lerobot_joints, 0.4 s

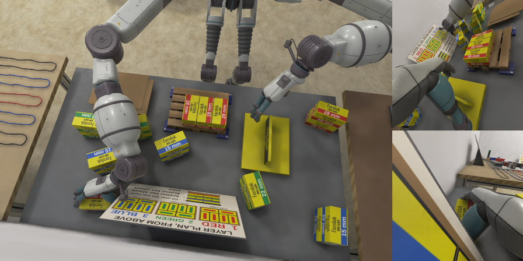R joints 117 41 -99 63 38 -78 138, 999 -503 23, 48 -13 -87, -5 -99 12, 119, tips 22 -24 147, 31 141 148, 5 137 151. L joints 124 62 -85 135 71 -62 26, 591 129 161, 9 8 -99, -66 75 0, 119, tips 22 23 147, 30 -139 148, 6 -140 149. Torso joints 311. Camera 1075 -135 1037, -38 -2 -93, -6 100 1
{"right_j1.pos": 117.4, "right_j2.pos": 40.5, "right_j3.pos": -99.3, "right_j4.pos": 63.3, "right_j5.pos": 38.4, "right_j6.pos": -78.1, "right_j7.pos": 137.7, "right_grip.pos": 100, "right_thumb_x.pos": 22.5, "right_thumb_y.pos": -23.6, "right_thumb_z.pos": 147.3, "right_index_x.pos": 31.1, "right_index_y.pos": 141.3, "right_index_z.pos": 147.8, "right_middle_x.pos": 5.4, "right_middle_y.pos": 137.2, "right_middle_z.pos": 150.9, "left_j1.pos": 123.6, "left_j2.pos": 62.5, "left_j3.pos": -84.8, "left_j4.pos": 134.8, "left_j5.pos": 70.8, "left_j6.pos": -62.4, "left_j7.pos": 26.4, "left_grip.pos": 100, "left_thumb_x.pos": 21.6, "left_thumb_y.pos": 22.9, "left_thumb_z.pos": 146.9, "left_index_x.pos": 29.7, "left_index_y.pos": -139.3, "left_index_z.pos": 147.8, "left_middle_x.pos": 6.2, "left_middle_y.pos": -139.6, "left_middle_z.pos": 149.3, "t1.pos": 310.8}

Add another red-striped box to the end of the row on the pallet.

{"right_j1.pos": 116.2, "right_j2.pos": 39.9, "right_j3.pos": -99.8, "right_j4.pos": 62.2, "right_j5.pos": 37.5, "right_j6.pos": -77.0, "right_j7.pos": 139.0, "right_grip.pos": 100, "right_thumb_x.pos": 17.2, "right_thumb_y.pos": -17.2, "right_thumb_z.pos": 149.3, "right_index_x.pos": 25.7, "right_index_y.pos": 126.8, "right_index_z.pos": 152.9, "right_middle_x.pos": 5.4, "right_middle_y.pos": 137.2, "right_middle_z.pos": 150.9, "left_j1.pos": 123.3, "left_j2.pos": 72.4, "left_j3.pos": -84.7, "left_j4.pos": 130.6, "left_j5.pos": 89.0, "left_j6.pos": -55.8, "left_j7.pos": -9.4, "left_grip.pos": 100, "left_thumb_x.pos": 21.6, "left_thumb_y.pos": 23.0, "left_thumb_z.pos": 146.9, "left_index_x.pos": 29.8, "left_index_y.pos": -139.7, "left_index_z.pos": 147.5, "left_middle_x.pos": 5.5, "left_middle_y.pos": -140.4, "left_middle_z.pos": 149.0, "t1.pos": 310.6}
